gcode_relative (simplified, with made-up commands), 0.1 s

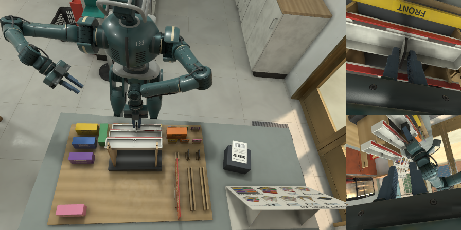R 395 -167 324, 17 77 -62, -98 22 0, 22. L 430 77 109, 26 2 -96, -10 100 0, 16. Base. Camera 982 207 1086, -54 4 -84, -6 99 9

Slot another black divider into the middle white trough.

T2 G91 G1 X0.0 Y-0.1 Z6.4
